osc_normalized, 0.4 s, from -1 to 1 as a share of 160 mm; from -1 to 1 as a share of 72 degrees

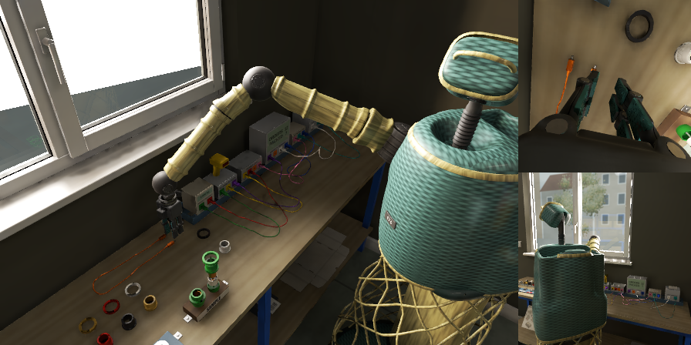R 866 -375 103, -1 0 -100, -68 74 1, 30. Camera 780 732 1162, -18 -79 -59, -98 22 1

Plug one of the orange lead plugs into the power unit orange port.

[0.200, 0.039, -0.143, 0.000, 0.000, -0.035, 0.47]
